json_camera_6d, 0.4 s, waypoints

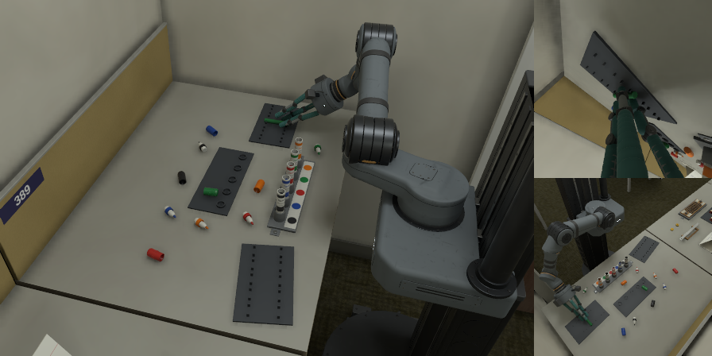R 51 -189 1617, -78 34 53, 59 69 42, 24. Base. Camera 1705, 3 -75 -66
{"arm": {"position": [0.051, -0.189, 1.617], "rotation": [0.225, -0.638, 0.736, 0.587, 0.692, 0.421], "gripper": 0.024}, "base": [0.000, 0.000, 0.000]}

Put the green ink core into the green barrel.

{"arm": {"position": [0.049, -0.187, 1.618], "rotation": [0.229, -0.640, 0.733, 0.584, 0.693, 0.423], "gripper": 0.014}, "base": [0.000, 0.000, 0.000]}
